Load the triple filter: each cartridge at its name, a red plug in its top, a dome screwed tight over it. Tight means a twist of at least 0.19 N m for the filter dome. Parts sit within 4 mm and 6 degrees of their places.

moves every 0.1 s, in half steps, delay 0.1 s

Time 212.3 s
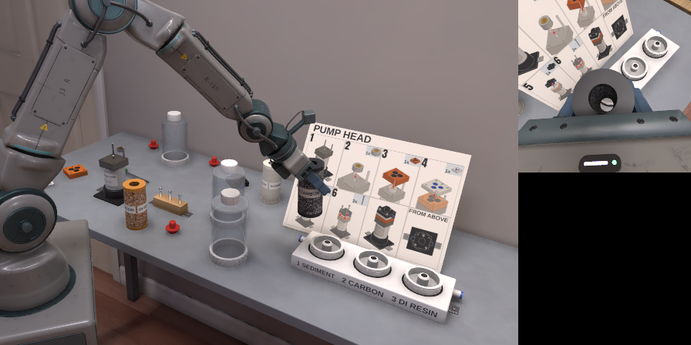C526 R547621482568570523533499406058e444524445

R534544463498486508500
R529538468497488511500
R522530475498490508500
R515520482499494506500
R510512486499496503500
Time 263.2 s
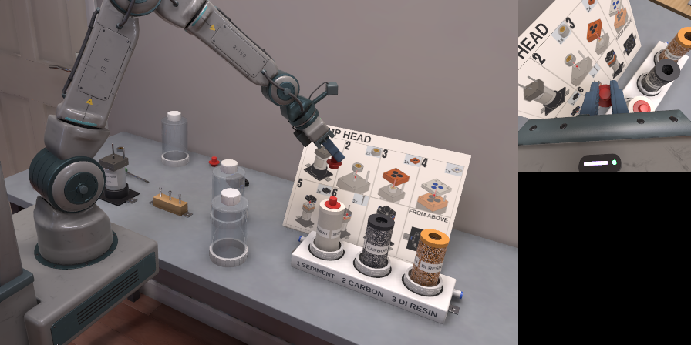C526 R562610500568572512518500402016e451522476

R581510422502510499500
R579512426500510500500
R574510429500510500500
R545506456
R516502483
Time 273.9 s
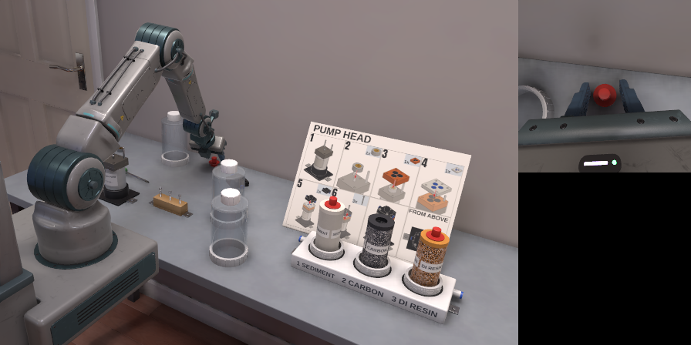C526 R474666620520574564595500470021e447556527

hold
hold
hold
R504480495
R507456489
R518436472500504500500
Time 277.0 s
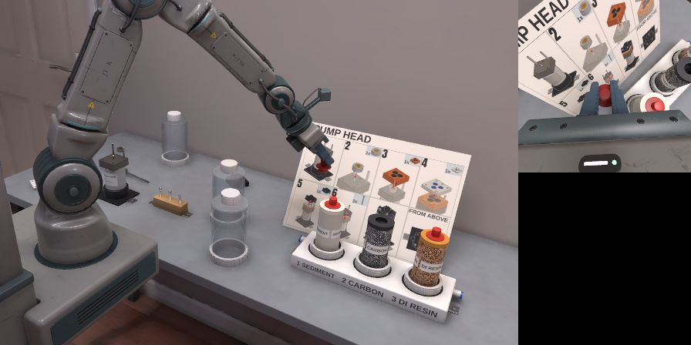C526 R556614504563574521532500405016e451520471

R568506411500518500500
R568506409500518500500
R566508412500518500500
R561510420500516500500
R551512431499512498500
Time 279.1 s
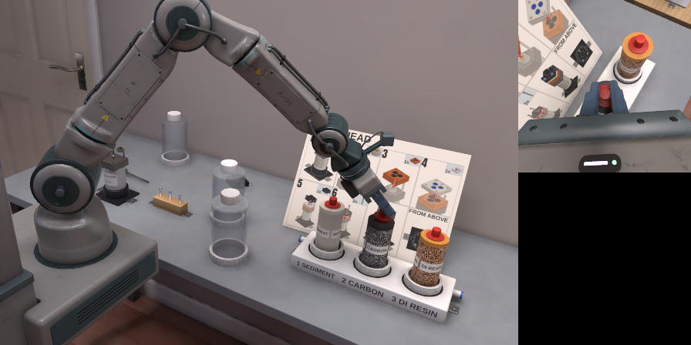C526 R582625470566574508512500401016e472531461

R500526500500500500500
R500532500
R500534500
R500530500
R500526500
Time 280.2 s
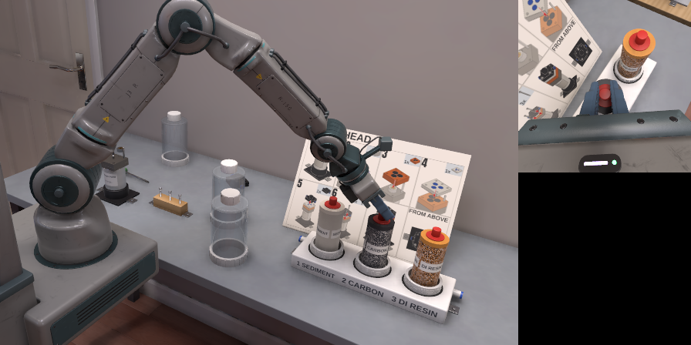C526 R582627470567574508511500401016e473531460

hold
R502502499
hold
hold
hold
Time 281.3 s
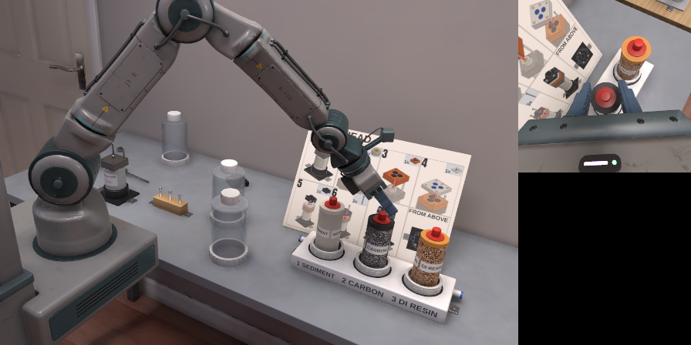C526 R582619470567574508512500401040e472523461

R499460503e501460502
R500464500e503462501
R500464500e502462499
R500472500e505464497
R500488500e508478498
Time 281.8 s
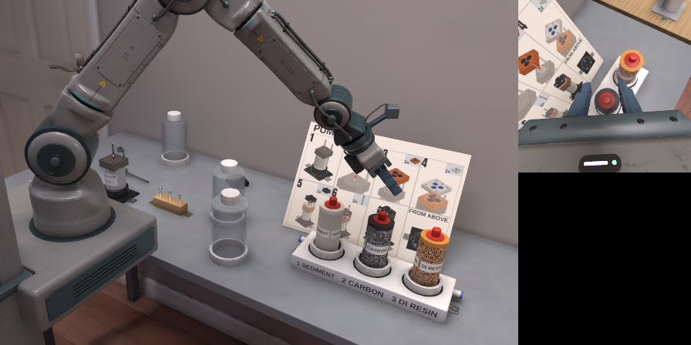C526 R582608470567574508512500401040e472512461

R500498500e504494500
Re500502500
hold
hold
R486500516
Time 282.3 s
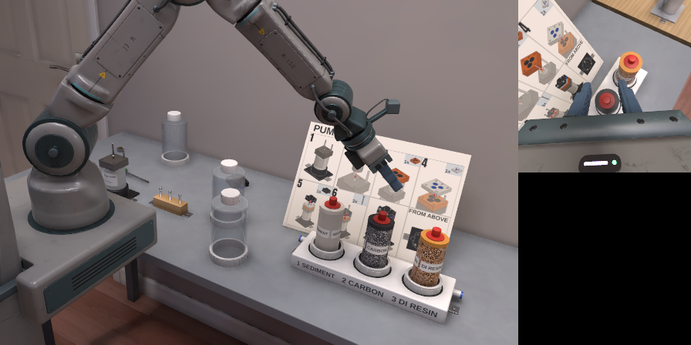C526 R582608470567574508512500401040e473511460

R469500533499496503500
R451500554496490505500
R439502566494484506511
R430504576493478507500
R424504579491476508512
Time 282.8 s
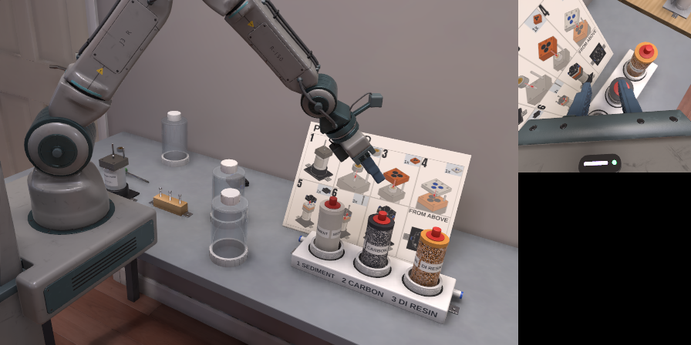C526 R571608483563577511520498402051e465507467

R424504579491476508500
R428504577491474508510
R428504575491472508500
R428502575491470508500
R426504578488468507500
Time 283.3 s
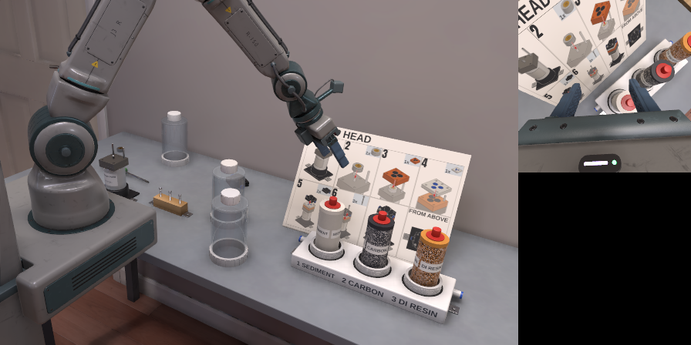C526 R551609504554582519544492411072e455503474

R424504579488468507500
R423504580489466509500
R423502578489466509500
R427502576488466507500
R428504575488464507500
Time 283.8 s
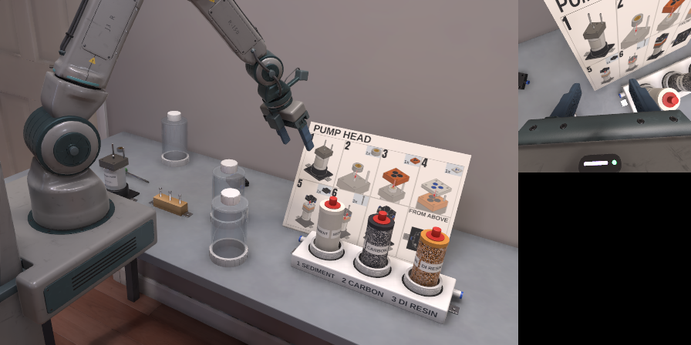C526 R531610526541588524570487430072e448501480

R430504574488464507500
R432504572487466506500
R431504571489466505500
R429502572490464506500
R433502570488464507500
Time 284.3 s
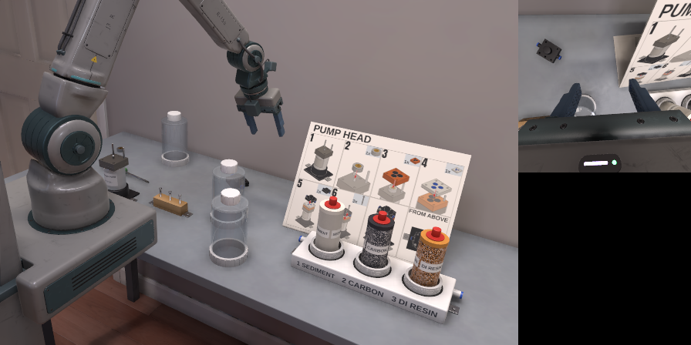C526 R512611546528593525590485458072e444502486

R433504570487466506500
R431506571489466505500
R430504569489464505500
R432504568489464505500
R431504571489464505500
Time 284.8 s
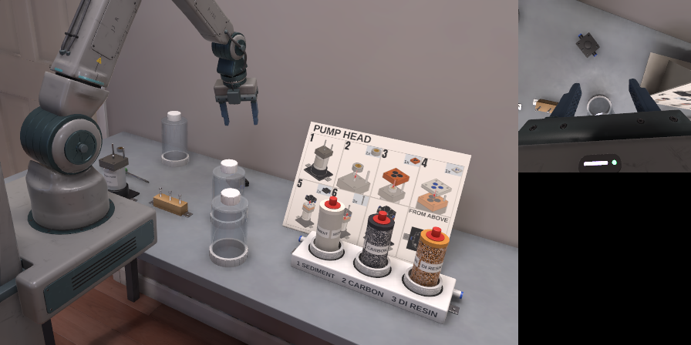C526 R493612566515597521599486492072e443506495

R428504575488464503500
R428504575489466502500
R428504575490466504500
R427504576489464505500
R425504577488466503500
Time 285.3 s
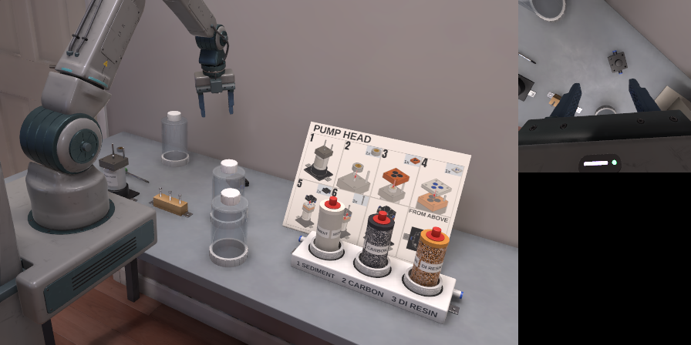C526 R474613586506599514596491526072e442514508

R423506578489468502500
R423506578492468502500
R426506578492470502500
R430508576491472501500
R432510572491476501500
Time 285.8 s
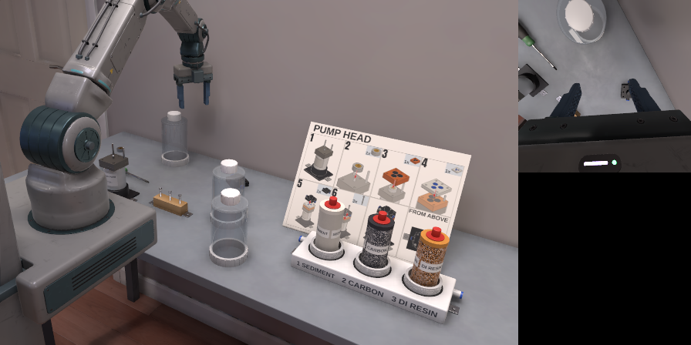C526 R454615607501600505584497554072e438528525

R442510562494480501500
R453508550497486502500
R465508535498490501500
R477510524500494500500
R491506512
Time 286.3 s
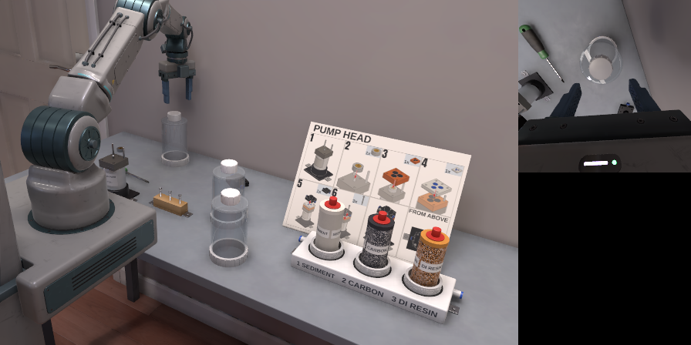C526 R441617621500600500575500566072e432543536

R498502504
R500498500500500500500
hold
hold
R496520498
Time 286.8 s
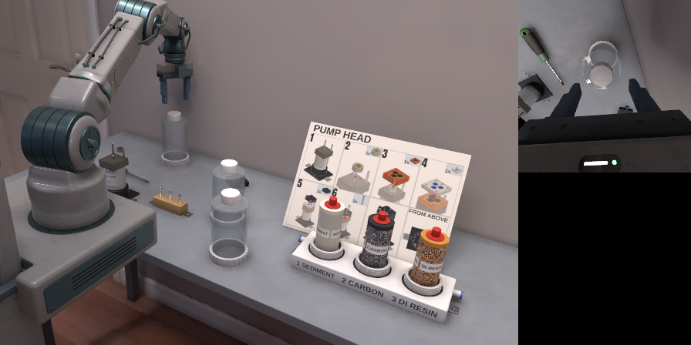C526 R440618622500600500575500566072e432543536

R493538497
R494548499
R497546499
R496538498
R497528499
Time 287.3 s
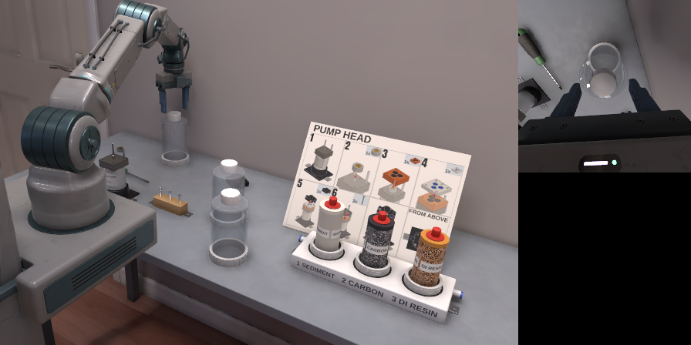C526 R439628622500600500575500566072e432546538

R500518500
R502512499
hold
hold
R500500500501500502462
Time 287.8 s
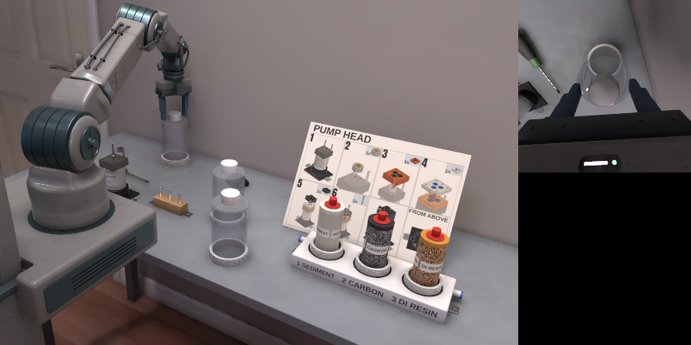C526 R439632622500600500575500566072e432547538

hold
hold
hold
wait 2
R504478495
R510456489
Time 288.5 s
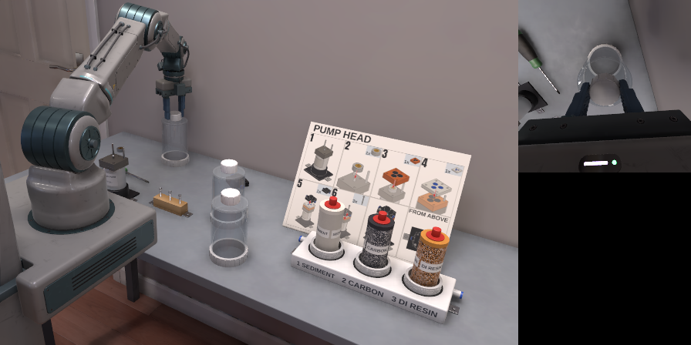C526 R439632622499600500575500566043e433546538

R524436474502498499500
R538428455502494499500
R555430440500492500500
R563440431498490501500
R567448426498488501500
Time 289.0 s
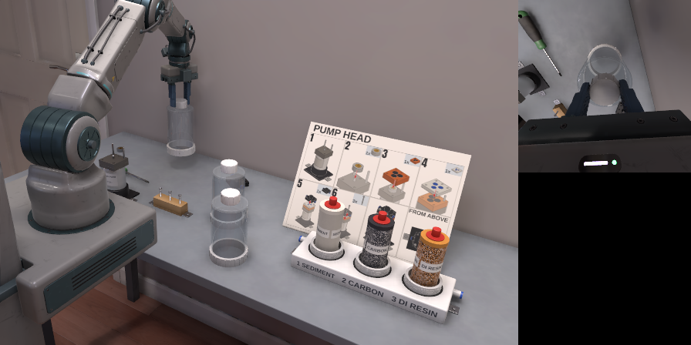C526 R448615611499600501572500569043e439529526

R568452423500486500500
R569456422500486500500
R569460422500484500500
R569464422500484500500
R571464421500484500500
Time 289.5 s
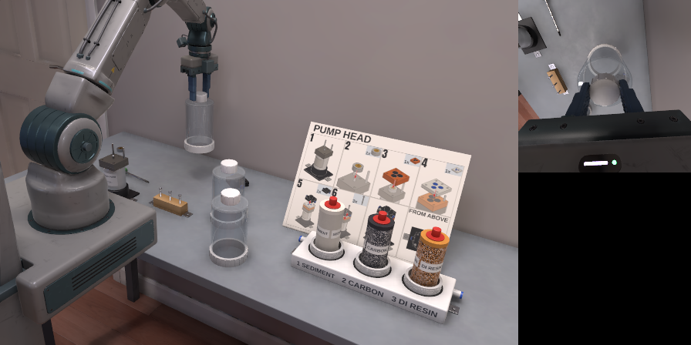C526 R467604590499600501562500579043e446515508

R571462421500484500500
R570460424500482500500
R569456425500482500500
R569452425500482500500
R569452425499482498500
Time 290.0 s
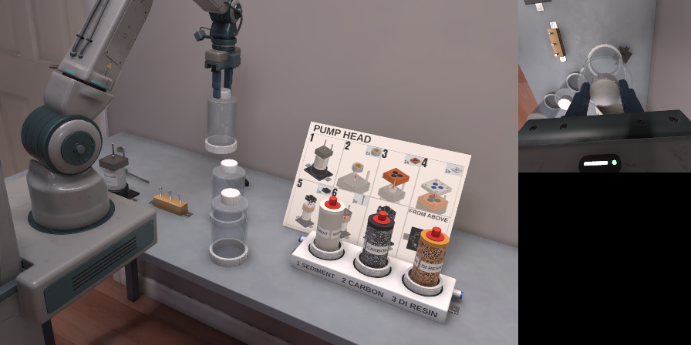C526 R485593569499600501548499588043e449506491

R569456425499482498500
R569462422500482500500
R570470419500482500500
R571478417500482500500
R569482418500482500500
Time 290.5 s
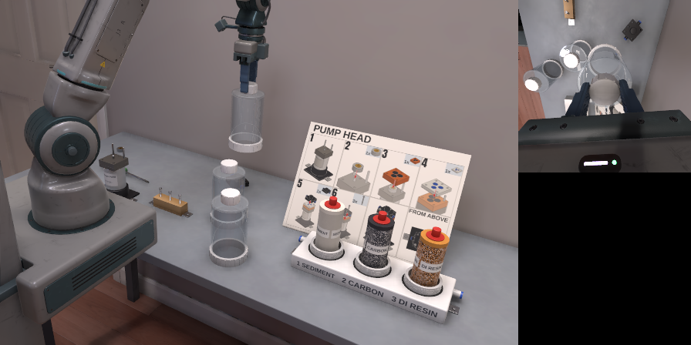C526 R504583547500600501532499595043e451502479

R571486417500482500500
R571488414500484500500
R571490414500484500500
R570490415500484500500
R571494417500484500500
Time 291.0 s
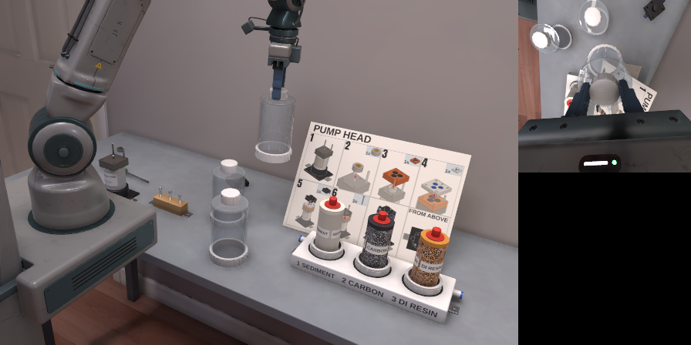C526 R523580523499600501516499599043e456502470

R571496417500484500500
R571496414500486500500
R570496415500486500500
R566500417500488500500
R565502422499490498500
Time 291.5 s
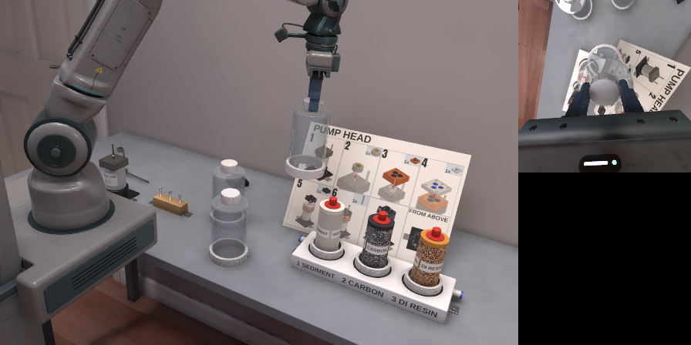C526 R541579500499600501502499600043e464506463

R555502433499490498500
R545504447500492500500
R531508462
R520510476500498500500
R510504489
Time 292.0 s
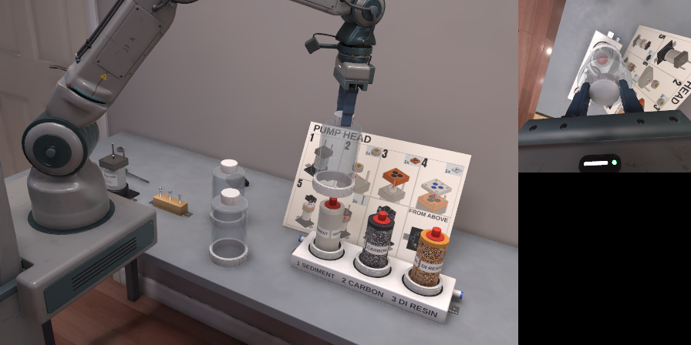C526 R554581484499600500496499600043e471510459

hold
hold
hold
hold
R496520500
R494542499
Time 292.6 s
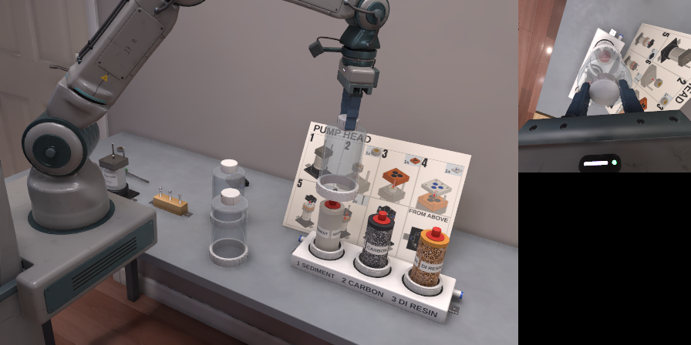C526 R554583484499600500495500600043e472510459

R494556499499500498500
R496560500
R494564501
R496564500
R497562499502500499500
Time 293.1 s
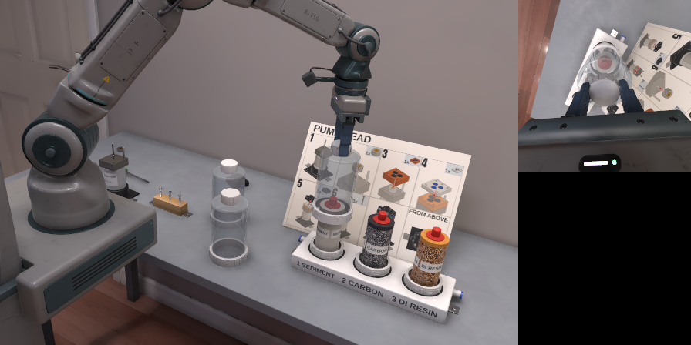C526 R553600484500600500495500600043e474512459

R497560499
R497550499499500498500
R500538500
R500526500500500500500
R500514500
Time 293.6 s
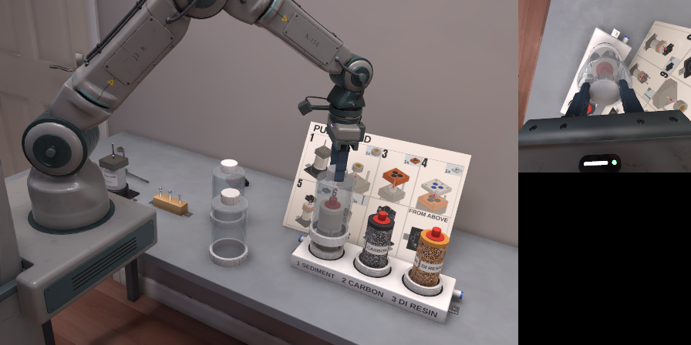C526 R553613484501600500495500600043e478515459

R500508500
R498504501
hold
hold
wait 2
R499506498
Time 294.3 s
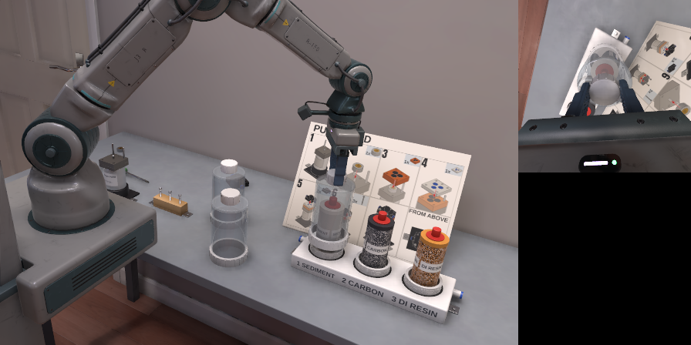C526 R553615484501600500495500600043e478516459

R498514497
R499516498
R500514500
R500514500
R500516500
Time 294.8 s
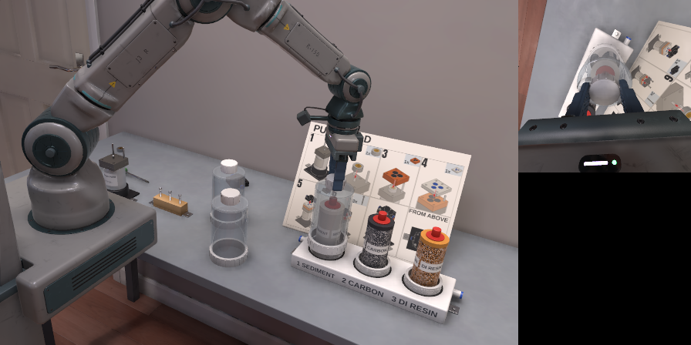C526 R553618484502600500495500600043e479517459

hold
hold
R503518501501544502500
R502518499500590500500
R502508499500608500500
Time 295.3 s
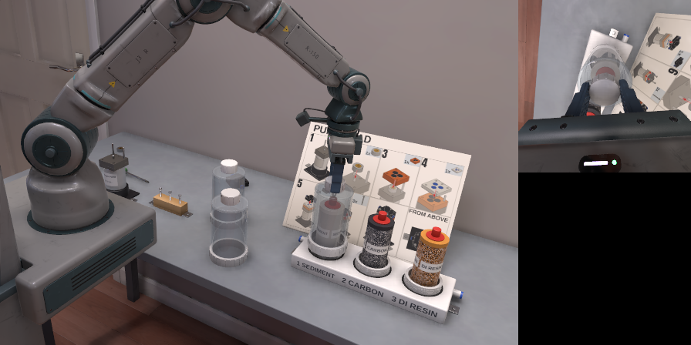C526 R553619484501600501527499596043e479517462

R498506497498610501500e494502539
R498506497498610501500
R498504497498610501500
R497504495498610501500
R497504495499608503500
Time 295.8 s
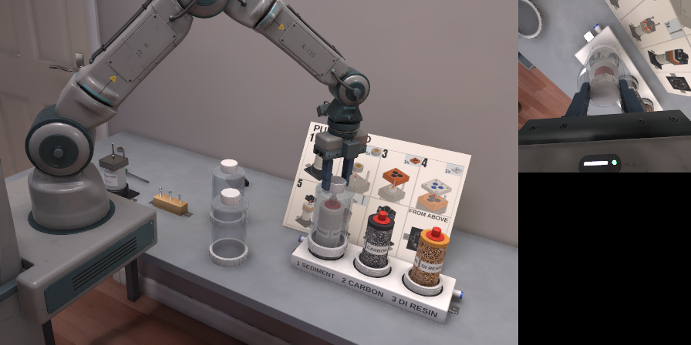C526 R553619484502600500596498528043e477517471

R496504493498608501500
R496504493498610501500
R496504493498610501500
R495504491498610501500
R493502493498610501500
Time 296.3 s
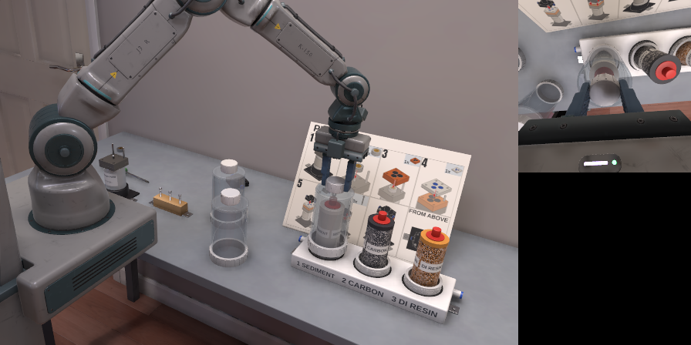C526 R554620484502600501575499434043e476518479

R493502493499610503500
R493502493499610503500e494512539
R493502493499610503500
R491502494499610503500
R491502494499610503500
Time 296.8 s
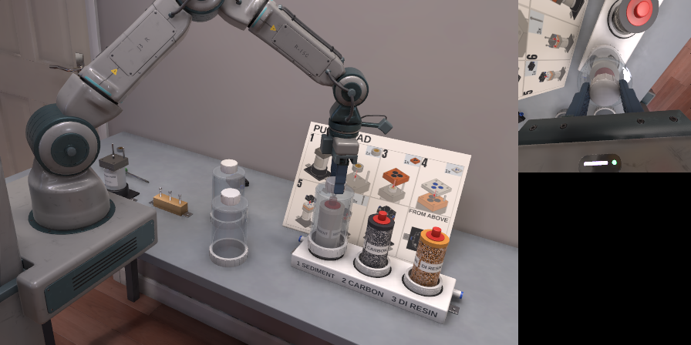C526 R554620484502600500483501402043e474521488

R491500494501608502500
R492500495501608502500
R492500495500610500500
R492500495500610500500
R492498495500610500500
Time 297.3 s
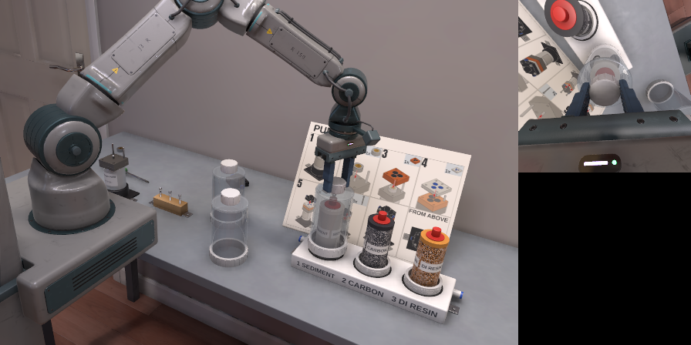C526 R554620484501600500407501462043e473525497

R495498496500610500500
R495498496500610500500e497526537
R495498496500608500500
R495498496500608500500
R497496495500610500500
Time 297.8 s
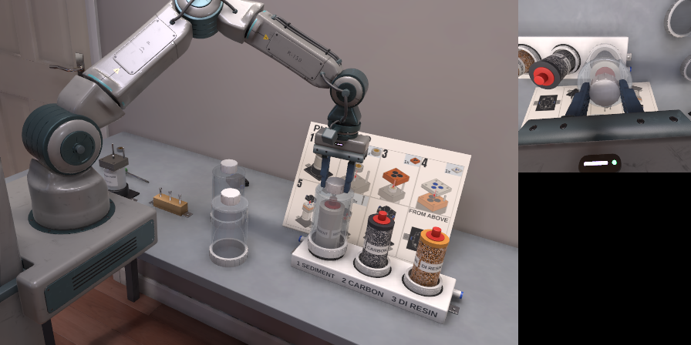C526 R553620484501600501419501558043e472532505

R498496497498610501500
R498496497498610501500
R500496496500610500500e497532530
R500496496499602498500
R499494494499564498500
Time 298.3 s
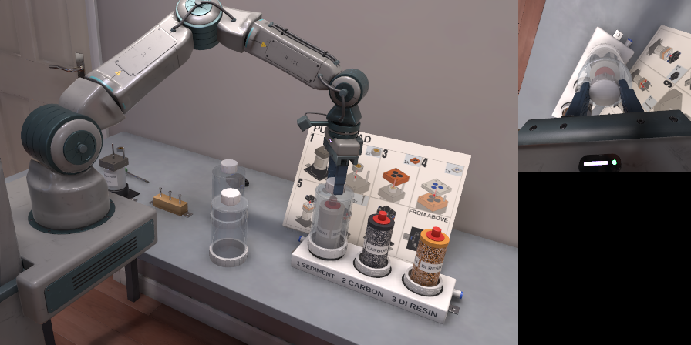C526 R553621484501600501505499600043e472539513

hold
hold
R500494493498502501500
hold
hold
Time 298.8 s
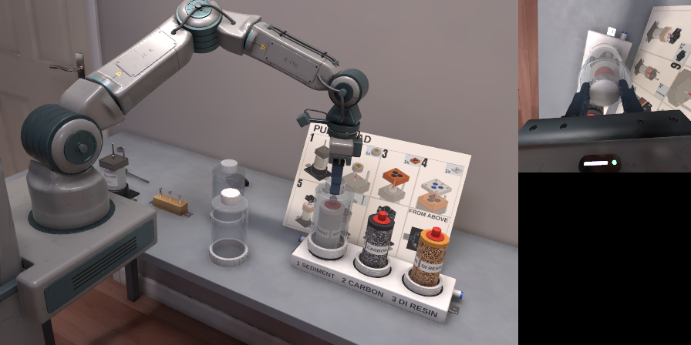C526 R553621484501600501515499599043e472540513

R500496493499500498513
hold
hold
hold
R499500503498492501500
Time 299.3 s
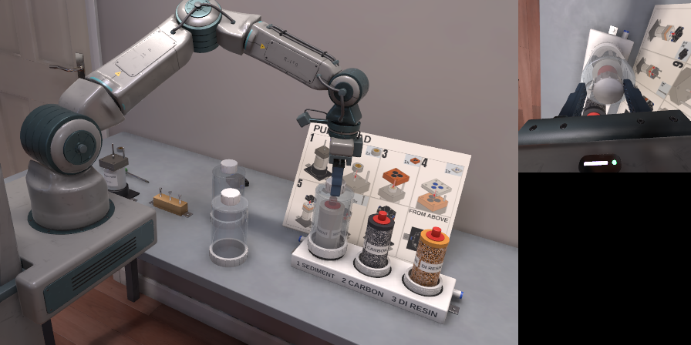C526 R553620483502600500515499599056e472540513

R499500503498454501500
R498500501501414502500
R498498501501396502500
R498496501500392500500e500474477
R501496502500392500500
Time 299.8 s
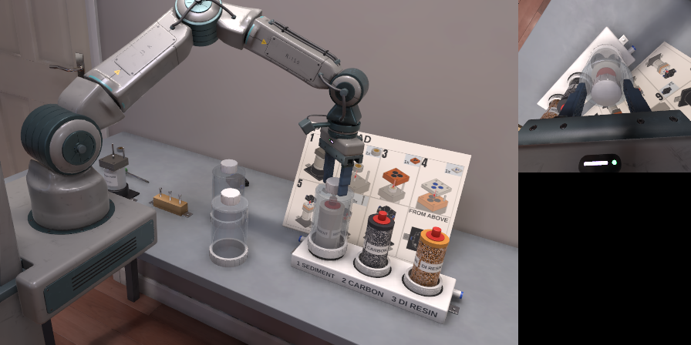C526 R553620484501600500445500584056e472534508

R500498500500392500500
R501498497500392500500
R499500498500392500500
R499500503500392500500
R498500501498392501500e505482474
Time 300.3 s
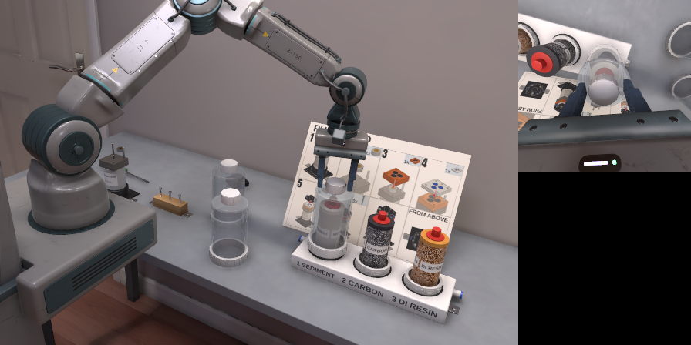C526 R553620484501600500400501498056e472527500

R500498500498392501500
R501500502501392502500
R500500500501392502500
R499500498500392500500
R498500501500392500500
